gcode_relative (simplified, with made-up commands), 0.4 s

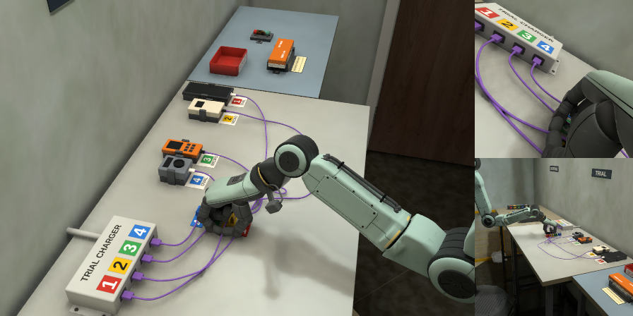R 605 172 852, 1 14 -99, 89 45 7, 0, tips 23 46 129, 26 61 130, 8 52 81, -13 49 72. Base. Camera 84 643 1620, 56 -55 -62, -70 -71 1

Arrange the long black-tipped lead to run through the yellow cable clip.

G91 G1 X-8.5 Y18.1 Z-0.6 A-0.1 B-0.1 C-2.4 S0.3
M100 (middle) 0.0 1.0 -2.9
M100 (ring) 0.0 0.9 -2.9
